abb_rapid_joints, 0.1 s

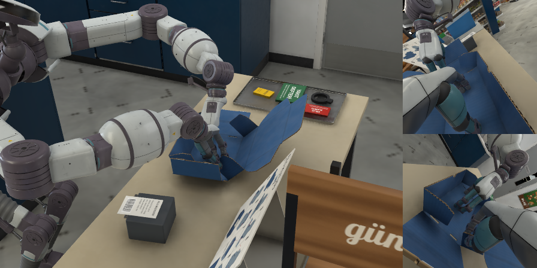R joints 132 42 -99 93 101 -45 -48, 854 -87 67, 39 -7 -92, 5 100 -5, 0, tips 21 48 153, 32 65 153, 6 64 153. L joints 126 39 -96 88 117 -57 -48, 791 59 23, 1 -1 -100, -4 100 -1, 90, tips 21 -3 154, 30 -113 154, 6 -114 154. Torso joints 279. Base. Camera 1119 -1366 1084, -20 80 -57, 98 21 -4
T_ROB_R: MoveAbsJ [132.4,42.0,-99.2,93.1,101.2,-45.0,-48.1], vmax, fine, tool0;
T_ROB_R: g_MoveTo 0.0;
T_ROB_R: Set_thumb [20.9,47.7,152.5];
T_ROB_R: Set_index [32.1,65.0,153.2];
T_ROB_R: Set_middle [5.8,63.7,153.1];
T_ROB_L: MoveAbsJ [126.5,39.0,-95.8,87.9,117.3,-56.5,-48.0], vmax, fine, tool0;
T_ROB_L: g_MoveTo 89.9;
T_ROB_L: Set_thumb [21.0,-3.3,153.5];
T_ROB_L: Set_index [29.8,-113.3,154.5];
T_ROB_L: Set_middle [6.4,-113.9,154.4];
Set_torso [278.9];
Set_base [0.0,0.0,0.0];

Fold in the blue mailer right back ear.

T_ROB_R: MoveAbsJ [132.7,44.1,-101.6,99.1,91.5,-39.9,-42.0], vmax, fine, tool0;
T_ROB_R: Set_thumb [28.0,84.7,135.5];
T_ROB_R: Set_index [29.1,44.0,143.3];
T_ROB_R: Set_middle [6.8,51.7,148.1];
T_ROB_L: MoveAbsJ [125.5,38.5,-96.5,86.8,117.0,-56.3,-48.3], vmax, fine, tool0;
T_ROB_L: g_MoveTo 96.7;
T_ROB_L: Set_thumb [22.1,-0.7,153.5];
T_ROB_L: Set_index [29.8,-113.0,154.5];
T_ROB_L: Set_middle [2.6,-121.7,156.3];
Set_torso [277.6];
Set_base [-0.1,-0.1,0.0];
